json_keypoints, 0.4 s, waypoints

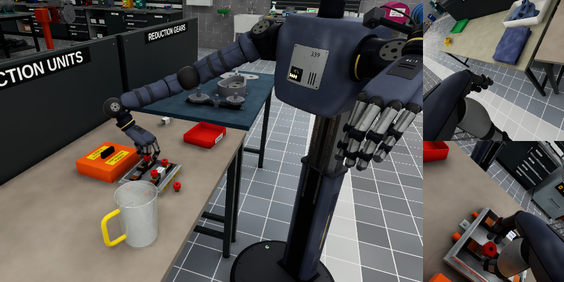R 503 -372 64, 0 -1 -100, -67 74 0, 31, tips 15 23 124, 24 69 125, 6 70 125, -10 41 61, -22 39 56. L 439 371 446, 0 0 -100, -100 0 0, 96, tips 15 12 123, 21 -106 124, 4 -106 125, -13 -107 122, -28 -104 102. Base. Camera 864 549 659, -51 -71 -48, -82 58 2
{"right": {"points": [503.1, -371.7, 183.5, 520.0, -391.3, 63.6, 485.4, -353.3, 63.5], "thumb": [15.2, 23.3, 124.5], "index": [24.3, 69.4, 125.3], "middle": [5.9, 70.0, 125.1], "ring": [-10.4, 41.3, 61.0], "little": [-21.8, 39.5, 55.7]}, "left": {"points": [439.3, 371.0, 566.1, 381.2, 370.8, 446.1, 497.2, 370.9, 446.0], "thumb": [15.0, 12.0, 123.1], "index": [21.1, -105.6, 124.2], "middle": [4.0, -106.2, 125.3], "ring": [-12.6, -106.9, 121.5], "little": [-28.2, -104.4, 102.2]}, "base": [0.0, 0.0, 0.000]}

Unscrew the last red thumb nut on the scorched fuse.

{"right": {"points": [501.5, -372.6, 182.9, 497.9, -399.2, 63.0, 506.0, -347.6, 62.7], "thumb": [14.9, 23.1, 124.5], "index": [23.3, 70.4, 125.3], "middle": [5.8, 69.4, 125.1], "ring": [-9.4, 39.3, 65.0], "little": [-21.5, 39.2, 58.1]}, "left": {"points": [438.8, 370.4, 566.4, 380.8, 370.3, 446.4, 496.8, 370.4, 446.4]}, "base": [0.1, 0.0, 0.000]}
